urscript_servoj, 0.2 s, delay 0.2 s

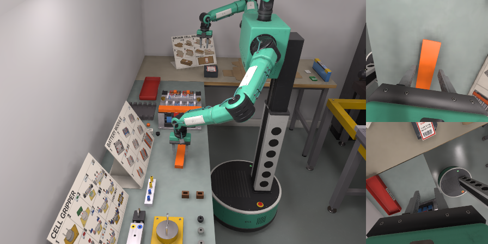R joints 46 104 -56 127 -87 78 128, 354 -504 350, -1 0 -100, -98 21 1, 37. L joints 54 63 -91 96 68 -59 -54, 493 411 53, 0 0 -100, 100 -5 0, 58. Torso joints 864. Base. Camera 446 1632 1056, 2 -84 -55, -100 -4 1
servoj([0.8071, 1.8203, -0.9712, 2.2197, -1.5242, 1.3562, 2.2330]) # right
rq_move(170) # right
servoj([0.9449, 1.0937, -1.5866, 1.6675, 1.1917, -1.0350, -0.9409]) # left
rq_move(122) # left
set_torso([0.864])
set_base([0.000, 0.000, 0.0000])

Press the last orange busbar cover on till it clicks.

servoj([0.8066, 1.8206, -0.9721, 2.2199, -1.5250, 1.3546, 2.2329]) # right
servoj([0.8994, 1.0489, -1.5943, 1.5941, 1.1716, -0.9796, -0.9500]) # left
set_base([0.000, 0.000, 0.0003])
